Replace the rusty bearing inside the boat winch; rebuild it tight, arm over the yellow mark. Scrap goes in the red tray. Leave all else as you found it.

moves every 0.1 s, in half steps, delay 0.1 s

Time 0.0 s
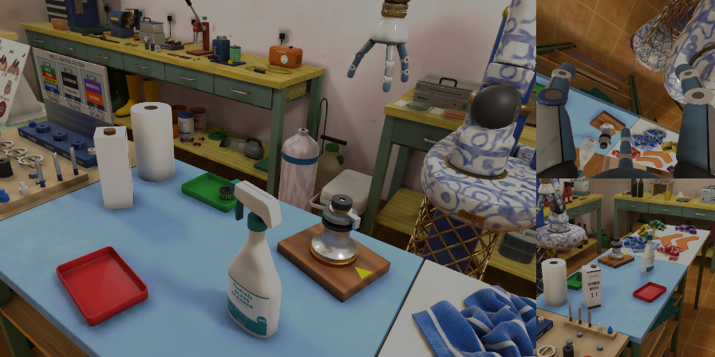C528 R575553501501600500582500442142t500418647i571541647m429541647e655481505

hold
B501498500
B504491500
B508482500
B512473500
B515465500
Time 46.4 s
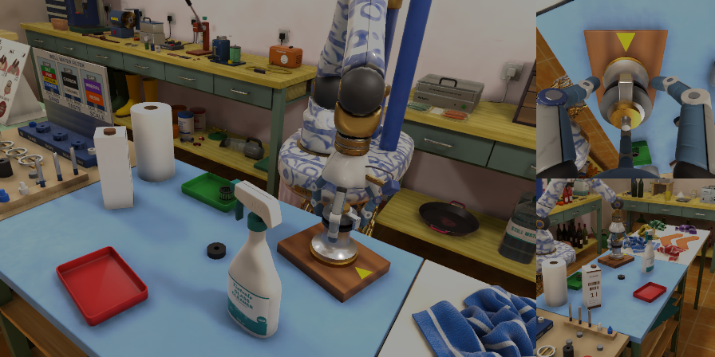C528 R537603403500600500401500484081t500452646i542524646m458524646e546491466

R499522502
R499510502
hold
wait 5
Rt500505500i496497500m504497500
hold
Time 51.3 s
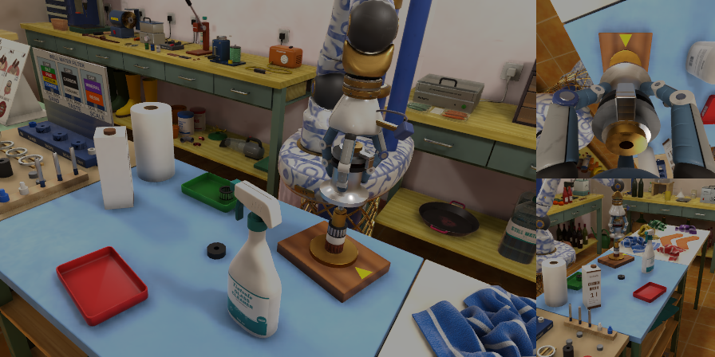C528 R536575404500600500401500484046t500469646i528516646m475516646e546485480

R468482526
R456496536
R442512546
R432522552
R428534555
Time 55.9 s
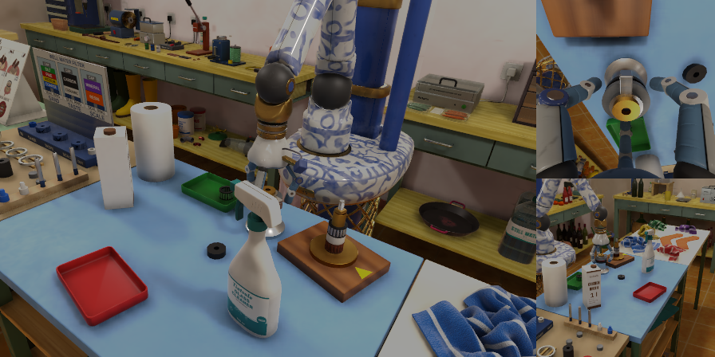C528 R503601430500600500401500484077t500454646i540523647m460523646e537485482

R513428489
R528438476
R555448456
R580456438
R595466428
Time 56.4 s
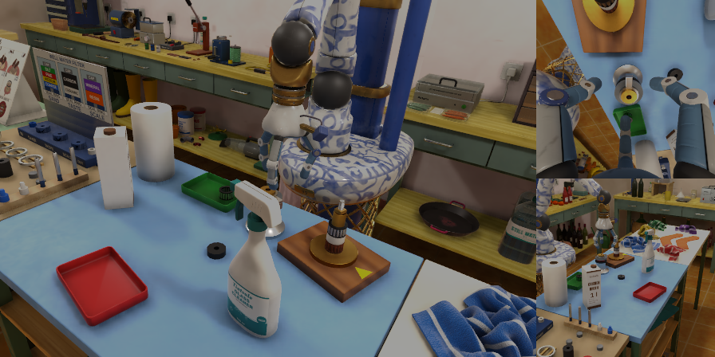C528 R514585421500600500401500484077t500454646i540523647m460523646e541483487

R598476425
R588486431
R576496443
R551506459
R527512478
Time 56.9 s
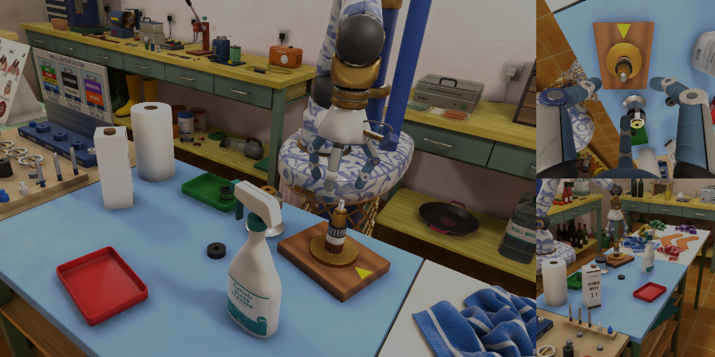C528 R535582404499600501401499485077t500454646i540523647m460523646e546486477

R511510492
hold
R500502500
hold
hold
hold
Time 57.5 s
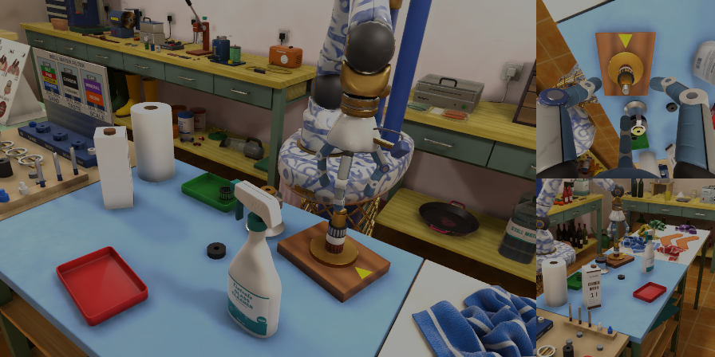C528 R537583403500600500401500484077t500454646i540523647m460523646e546486476

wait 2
R500510500t500504501i496498500m504498501
R500522500500498500500t500510501i491495500m509495501
R498538499t500512500i490494500m511494500
R498552499t500504499i495497499m505498499
R500560500t500511497i486492496m514492496
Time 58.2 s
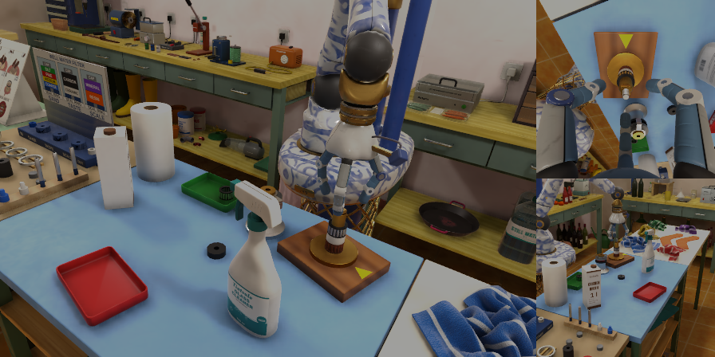C528 R537590403500600500401500483058t500464647i532519647m468518647e546488473

R501560503t500501500i499499500m501500500
R499554502t500509498i490494497m510494497
R500546500t500498501i504502502m496502502
R500534500t500498501
R499522502i505503502m495503502
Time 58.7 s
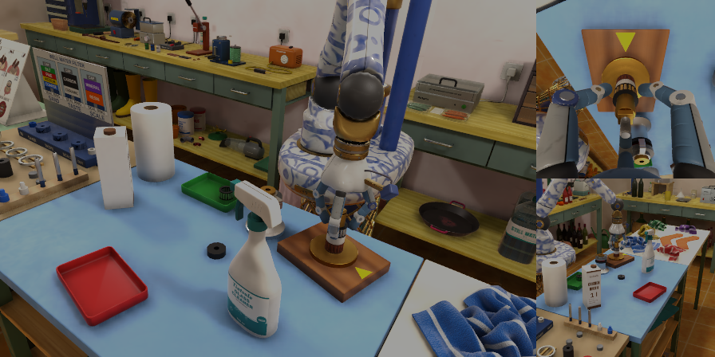C528 R537604403500600500401500484044t500469645i526515645m474515645e546492466

R500512500
hold
hold
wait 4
Rt500505500i496498500m504498500
hold
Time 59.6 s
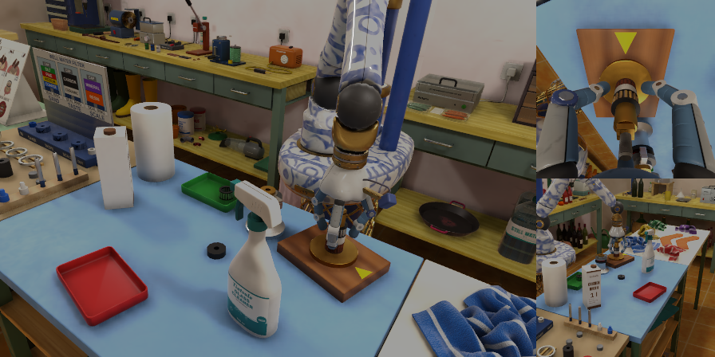C528 R537607403500600500401500483051t500466647i529517647m471517646e546492465

Rt500505500i496497500m504498500
Rt500505500i496497500m504498500
Rt500505500i496497500m504498500
Rt500505500i496498500m504497500
Rt500505500i496498500m504497500
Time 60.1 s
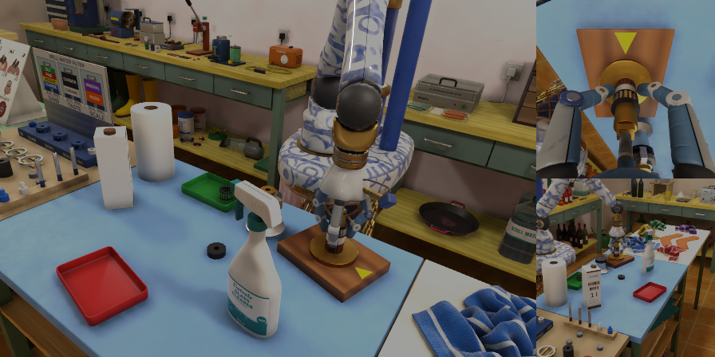C528 R537607403500600500401500483035t500475647i522513647m477513647e546492465

Rt500505500i496498500m504497500
Rt500502499i498499499m502499499
Rt500506497i492496496m507496496
Rt500510495i487493494m512493494
Rt500511495i486492493m514492493
R499494502m513493494
R499488502i487493494
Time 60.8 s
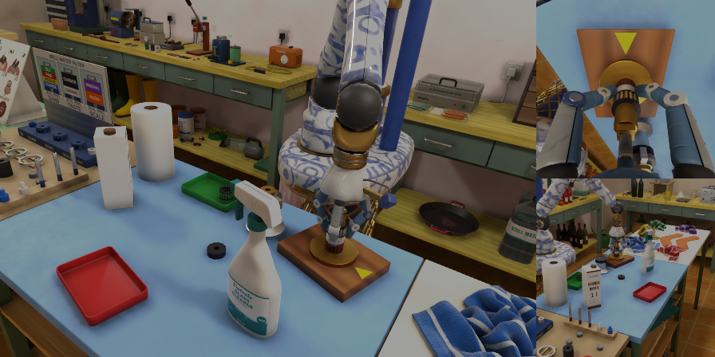C528 R537606403500600500401500483030t500478646i520511646m479512646e546492465

R500478500
R498468499
R497454501
R499438502
R500430500
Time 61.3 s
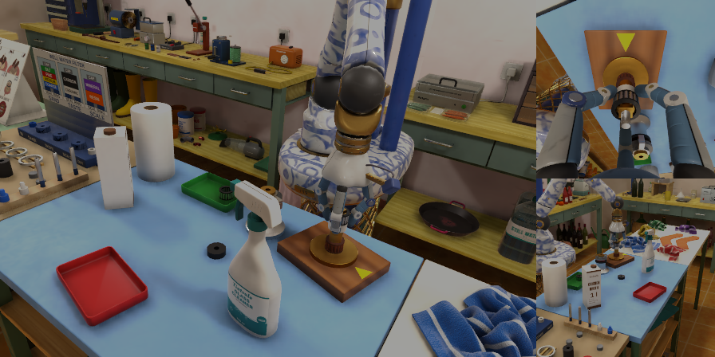C528 R537596403500600500401500483030t500478646i520511646m479512646e546489471

R498432499
R498446499
R499462502
R500478500
hold
